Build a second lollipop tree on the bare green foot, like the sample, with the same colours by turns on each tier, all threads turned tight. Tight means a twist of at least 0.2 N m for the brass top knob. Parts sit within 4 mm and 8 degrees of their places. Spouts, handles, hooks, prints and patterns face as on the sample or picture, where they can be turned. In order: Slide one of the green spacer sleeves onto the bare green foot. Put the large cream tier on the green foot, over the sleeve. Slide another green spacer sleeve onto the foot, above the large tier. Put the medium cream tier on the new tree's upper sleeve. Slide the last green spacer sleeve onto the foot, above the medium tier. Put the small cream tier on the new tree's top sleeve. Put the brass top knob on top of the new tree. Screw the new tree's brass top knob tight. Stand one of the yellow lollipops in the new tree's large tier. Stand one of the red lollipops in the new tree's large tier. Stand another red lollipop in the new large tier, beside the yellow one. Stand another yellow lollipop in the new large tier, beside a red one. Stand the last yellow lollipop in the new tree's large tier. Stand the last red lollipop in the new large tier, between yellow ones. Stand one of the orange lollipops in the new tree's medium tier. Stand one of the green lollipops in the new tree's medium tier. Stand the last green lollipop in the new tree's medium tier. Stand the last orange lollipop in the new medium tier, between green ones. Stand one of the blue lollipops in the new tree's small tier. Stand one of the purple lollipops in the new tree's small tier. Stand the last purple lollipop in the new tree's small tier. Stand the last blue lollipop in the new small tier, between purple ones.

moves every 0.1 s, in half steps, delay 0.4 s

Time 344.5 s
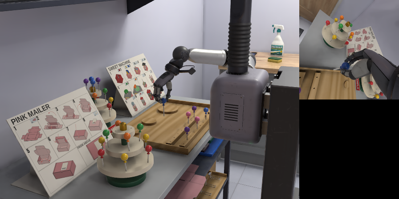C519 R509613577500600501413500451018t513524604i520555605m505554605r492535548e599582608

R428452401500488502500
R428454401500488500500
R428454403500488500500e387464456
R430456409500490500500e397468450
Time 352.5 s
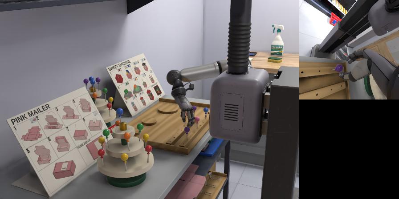C519 R536642583500600500536500407038t513514604i520565605m506565606r492534555e597588608

hold
R498498498
R496498500
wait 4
R502522496t500505500i500496500m500494499
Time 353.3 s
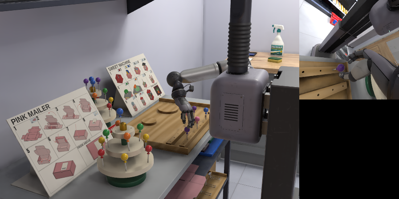C519 R536643583500600500536500407038t513514604i520565605m506565606r492534555e597588608

R504540496
R502538496t500505500i500496500m500495500
Rt500504500i500496500m500496500
R500504498t500504500i500496500m500496500
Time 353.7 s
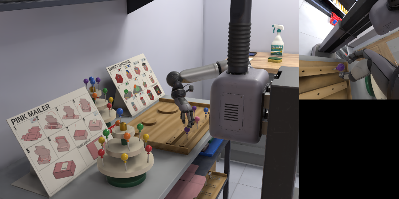C519 R535643583500600500536500407038t513514604i520564605m506564606r492534555e596588608

Rt500504500i500496500m500495500
Rt500504500i500496500m500495500
Rt500499500i500496500m499500500
Ri500496501m500501500
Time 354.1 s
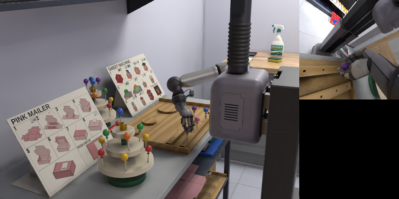C519 R536649583500600500536500407026t513520604i520559605m506557605r492534555e596589609

R498496498t500502499i500501500m500499499
R498474498t501511498i499498499m500495498r500500499
R500450498t501517496i499495498m499492497r500500497
R500430498t501513497m500493498
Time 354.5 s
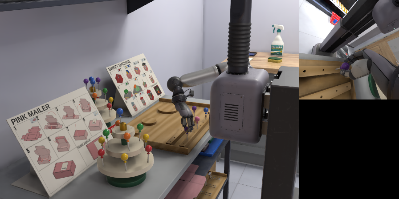C519 R536649583500600500536500407022t513520605i520555605m505555605r492534555e596589609

R500416496t501513496i499493498m500492497
R494402492r500500498
R484394482t501514496r500500498
R459404459t501516495i498492498m499491497r500500498
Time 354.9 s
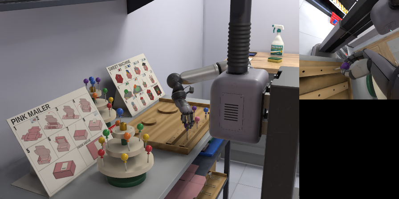C519 R536644583500600500536500407019t513523604i520555605m505555605r492534554e597588608

R437422435t501518494i498491497m499490496r500500498
R421438419t501519494r500500498e394502514
R414444414r500500498e384502508
R412448412r500501498
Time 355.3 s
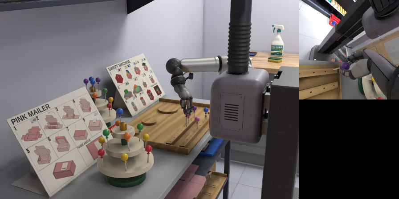C519 R534626581499600500536500407018t513523604i520554605m505554605r492534551e597586609

R414448412
R414448412
R414448412e379478466
R414448412500500500500r499501499e385476458
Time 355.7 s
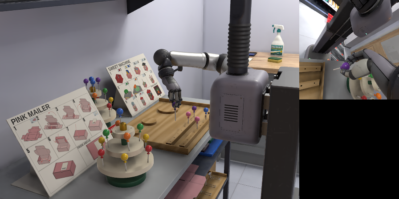C519 R520614568500600500536500407018t513523604i520554605m505554605r492534549e580585611

R414448412e389472448
R414448412e397468440
R416448412e401466430
R420450415
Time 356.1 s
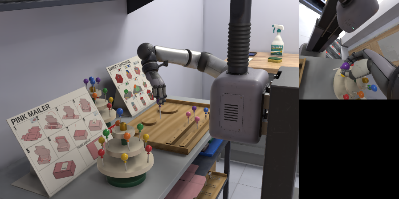C519 R504605552500600500536500407018t513523604i520554605m505554605r492535548e558582607

R427456423
R447480443
R467502463
R486512482
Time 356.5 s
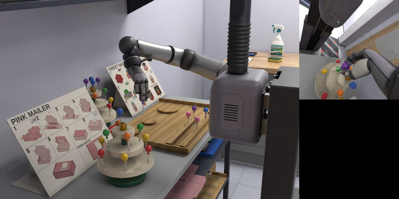C519 R489596536501600500536500407018t513523604i520554605m505554605r491536547e538576596

hold
hold
hold
Rt500518494
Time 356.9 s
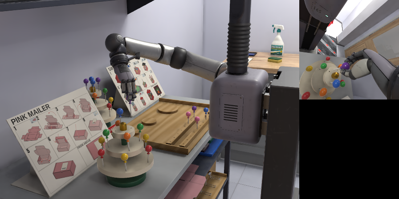C519 R479593527501600500536500407018t513523604i520554605m505554605r491536547e527572586

hold
hold
R504500498
hold
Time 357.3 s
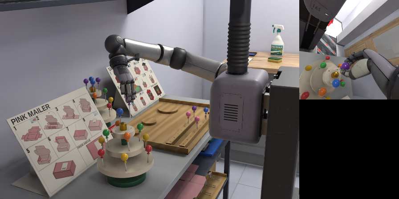C519 R479594527500600500536500407018t513523604i520554605m505554605r491536547e527572585

hold
hold
R504514498498500506500
R508530498494500512500
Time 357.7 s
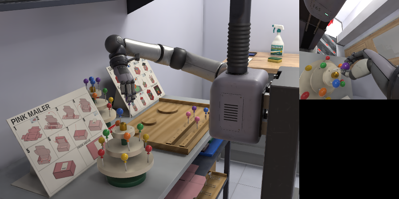C519 R479594527500600500536500407018t512523604i520554605m505554605r491536547e527572585

R510540500
R508538500e512528518
R504530500500500502500e506522510
R502520496
hold
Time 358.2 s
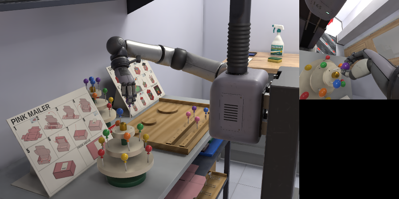C519 R480596527497600499536500407018t512523604i519554605m505554605r491536547e528573587

hold
R502500498
hold
R500500498
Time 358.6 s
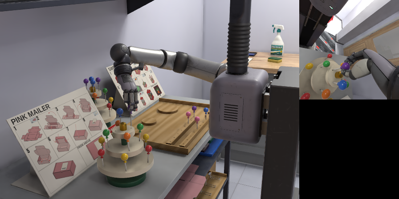C519 R481602527494600497536500407018t512523604i520554605m505554605r491536547e530577590

hold
R500500498
R500502498
R500506498
R500508498
R502506498
hold
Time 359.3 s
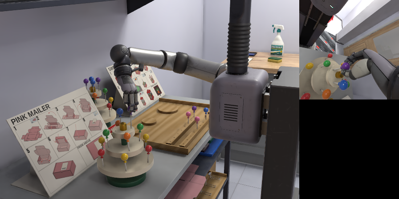C519 R481603527494600498536500407018t512523604i520554605m505554605r491536547e530578590

hold
R500500498
hold
hold
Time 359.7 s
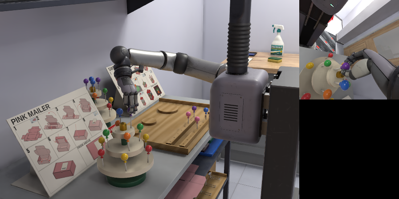C519 R480604527494600498536500407018t512523604i519554605m505554605r491536547e530578590

R500508496
R500514496
R500514498
R500510498
hold
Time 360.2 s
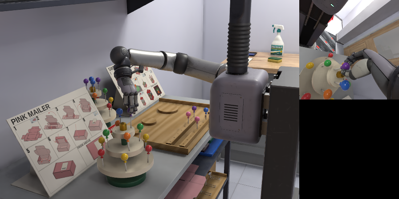C519 R480604527494600498536500407018t512523604i519554605m505554605r491536547e530578590

R502502498
hold
hold
hold
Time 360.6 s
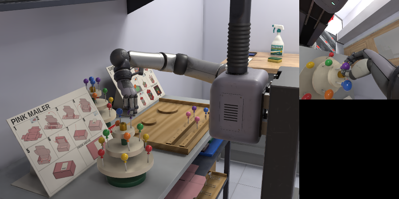C519 R480607527494600497536500407018t512523604i519554605m505554605r491536547e530579590

hold
R500500498t501516496i499493498m500492497
R500498498t501507499i500497499m500496499
Rt500499500i500501500m500501500
R500492498t500499500i500502500m500502500
R500472498500502500500t500498500i500503500m500503500
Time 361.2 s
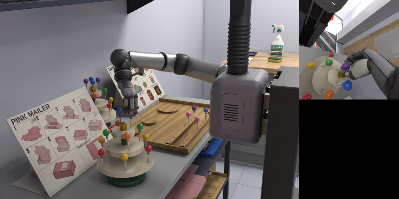C519 R480607527494600497536500407018t512523604i519554605m505554605r491536547e530579590

R504452500500506500500t500497500i500504500m500504500
R516450520500518500500t500492500i500508500m500508500r500499503e526484522
R531464545500532498500t501494500r501498505
R545492575498542498500r501498506
